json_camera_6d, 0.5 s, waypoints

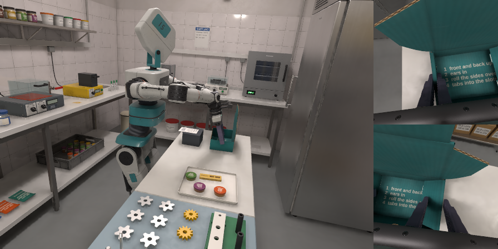R 209 94 1325, 24 93 27, -17 32 -93, 42. L 243 57 1519, 25 93 26, -17 30 -94, 9. Base. Camera 566, 7 -94 -33
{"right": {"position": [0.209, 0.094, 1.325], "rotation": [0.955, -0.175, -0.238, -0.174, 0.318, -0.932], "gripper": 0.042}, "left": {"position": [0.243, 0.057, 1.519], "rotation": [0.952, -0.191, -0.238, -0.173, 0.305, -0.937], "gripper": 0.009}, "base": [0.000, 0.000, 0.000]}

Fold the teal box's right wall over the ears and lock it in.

{"right": {"position": [0.207, 0.123, 1.326], "rotation": [0.956, -0.174, -0.234, -0.174, 0.305, -0.936], "gripper": 0.000}, "left": {"position": [0.243, 0.064, 1.522], "rotation": [0.958, -0.171, -0.230, -0.170, 0.307, -0.936], "gripper": 0.000}, "base": [-0.001, 0.000, 0.000]}
